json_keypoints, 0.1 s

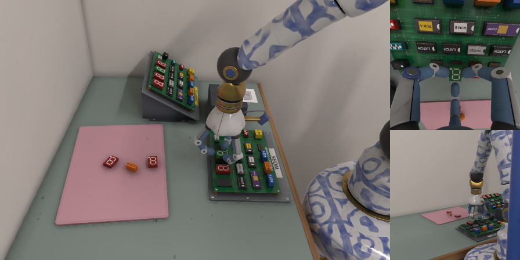R 429 -104 40, 1 0 -100, 47 89 0, 28, tips 0 -20 133, 18 12 132, -21 12 132. Base. Camera 534 484 594, -5 -78 -63, -100 1 6
{"arm": {"points": [427.7, -103.5, 159.9, 417.4, -125.3, 39.9, 439.9, -82.5, 40.0], "thumb": [0.0, -20.2, 132.9], "index": [18.3, 12.3, 132.0], "middle": [-20.9, 12.4, 132.4]}, "base": [0.0, 0.0, 0.000]}

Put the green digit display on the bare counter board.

{"arm": {"points": [427.7, -103.5, 153.7, 420.8, -118.7, 33.7, 436.5, -89.0, 33.7], "thumb": [0.0, -17.4, 130.8], "index": [15.9, 9.1, 130.0], "middle": [-20.9, 12.5, 132.3]}, "base": [0.0, 0.2, 0.000]}
